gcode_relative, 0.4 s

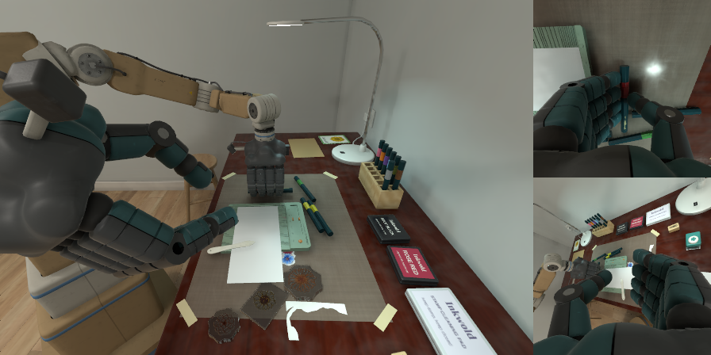R 686 195 319, 9 80 -59, 66 -49 -57, 36, tips 0 -33 180, 43 29 183, 14 29 183, -14 29 183, -43 29 183. L 419 555 38, 0 0 -100, -72 69 0, 9, tips 0 23 180, 43 -13 183, 14 -13 183, -14 -13 183, -43 -13 183. Camera 909 108 485, -63 58 -52, 69 73 -2

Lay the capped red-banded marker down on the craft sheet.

T1 G91 G1 X-0.5 Y-0.7 Z0.4 A0.0 B0.0 C0.0 S35.8
T2 G91 G1 X-0.8 Y-0.8 Z-16.1 A0.0 B-0.3 C-0.2 S0.0
T2 M100 (thumb) 0.0 -1.0 0.3
